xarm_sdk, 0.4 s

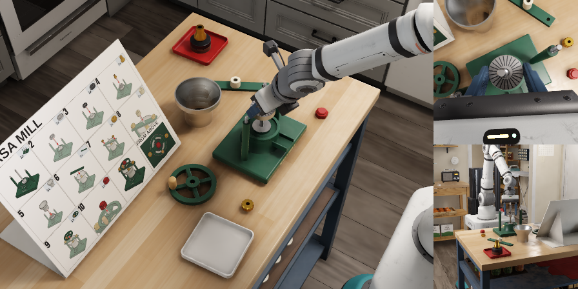R 535 -14 134, 47 -19 -86, -38 -92 0, 57. Base. Camera 142 834 1116, 33 -55 -77, -86 -52 0
arm.set_servo_cartesian([535.4, -14.1, 133.6, -179.7, -30.4, -22.8])
arm.set_gripper_position(437)
base.move(0.0, 0.0, 0.0)

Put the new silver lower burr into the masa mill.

arm.set_servo_cartesian([535.5, -14.0, 90.7, -179.7, -30.3, -22.8])
arm.set_gripper_position(321)
base.move(0.1, 0.0, 0.0)
